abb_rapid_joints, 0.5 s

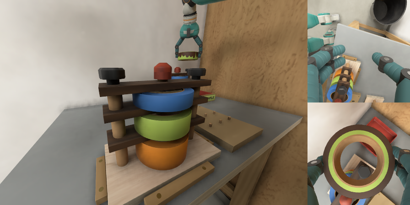R joints 126 106 -97 84 -103 88 -22, 473 -659 1088, 19 -47 -86, -92 -40 1, 104, tips 0 -62 146, 12 58 147, -12 59 147. L joints 134 55 -79 109 -60 91 79, 385 50 1088, 0 1 -100, 100 -8 0, 44, tips 0 31 145, 12 -30 146, -12 -30 147. Torso joints 430. Base. Head -46 18. Camera 168 -67 1009, 66 -68 -31, -72 -70 0
T_ROB_R: MoveAbsJ [125.5,106.4,-97.4,83.9,-102.9,87.8,-22.3], vmax, fine, tool0;
T_ROB_R: g_MoveTo 103.5;
T_ROB_R: Set_thumb [0.0,-62.0,146.3];
T_ROB_R: Set_index [11.5,58.3,147.3];
T_ROB_R: Set_middle [-11.5,59.0,146.8];
T_ROB_L: MoveAbsJ [133.7,54.9,-78.7,109.4,-60.1,91.2,79.5], vmax, fine, tool0;
T_ROB_L: g_MoveTo 44.5;
T_ROB_L: Set_thumb [0.0,31.3,145.4];
T_ROB_L: Set_index [11.5,-30.2,146.3];
T_ROB_L: Set_middle [-11.5,-30.4,146.6];
Set_torso [430.0];
Set_base [0.0,0.0,0.0];
Set_head [-45.8,18.0];

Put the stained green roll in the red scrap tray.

T_ROB_R: MoveAbsJ [115.2,108.7,-101.0,70.0,-97.7,71.3,-35.9], vmax, fine, tool0;
T_ROB_R: g_MoveTo 89.0;
T_ROB_R: Set_thumb [0.0,-48.9,147.9];
T_ROB_R: Set_index [11.5,48.8,148.2];
T_ROB_R: Set_middle [-11.5,47.5,147.8];
T_ROB_L: g_MoveTo 44.7;
T_ROB_L: Set_thumb [0.0,31.3,145.5];
T_ROB_L: Set_index [11.5,-30.3,146.5];
T_ROB_L: Set_middle [-11.5,-30.8,146.8];
Set_base [-0.1,0.0,0.0];
